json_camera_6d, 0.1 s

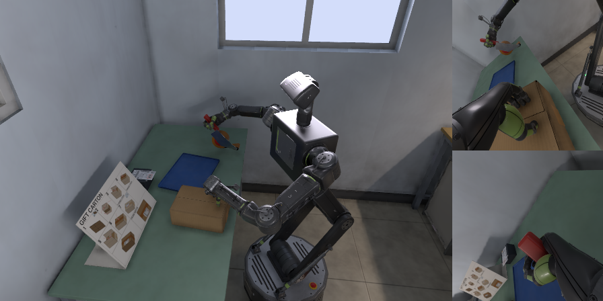R -133 -153 1929, -50 56 -66, -74 12 67, 0, tips 10 38 120, 19 32 101, 5 32 77, -8 26 74, -19 27 74. L -35 246 1511, 1 82 57, -6 57 -82, 43, tips 16 -21 124, 21 -79 125, 4 -79 125, -12 -80 122, -28 -82 110. Base. Camera 1177, -1 -82 -57
{"right": {"position": [-0.133, -0.153, 1.929], "rotation": [-0.451, -0.821, -0.350, -0.737, 0.121, 0.665], "gripper": 0.000, "thumb": [0.010, 0.038, 0.120], "index": [0.019, 0.032, 0.101], "middle": [0.005, 0.032, 0.077], "ring": [-0.008, 0.026, 0.074], "little": [-0.019, 0.027, 0.074]}, "left": {"position": [-0.035, 0.246, 1.511], "rotation": [0.998, 0.032, -0.056, -0.064, 0.573, -0.817], "gripper": 0.043, "thumb": [0.016, -0.021, 0.124], "index": [0.021, -0.079, 0.125], "middle": [0.004, -0.079, 0.125], "ring": [-0.012, -0.080, 0.122], "little": [-0.028, -0.082, 0.110]}, "base": [0.000, 0.000, 0.000]}

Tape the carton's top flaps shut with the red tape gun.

{"right": {"position": [-0.133, -0.153, 1.928], "rotation": [-0.467, -0.813, -0.349, -0.728, 0.129, 0.673], "gripper": 0.000, "thumb": [0.011, 0.049, 0.116], "index": [0.019, 0.030, 0.100], "middle": [0.005, 0.032, 0.074], "ring": [-0.008, 0.027, 0.072], "little": [-0.016, 0.027, 0.071]}, "left": {"position": [-0.036, 0.255, 1.514], "rotation": [0.998, 0.029, -0.055, -0.062, 0.563, -0.824], "gripper": 0.048, "thumb": [0.015, -0.016, 0.124], "index": [0.021, -0.078, 0.126], "middle": [0.004, -0.079, 0.125], "ring": [-0.012, -0.080, 0.122], "little": [-0.028, -0.082, 0.110]}, "base": [0.000, 0.001, -0.002]}
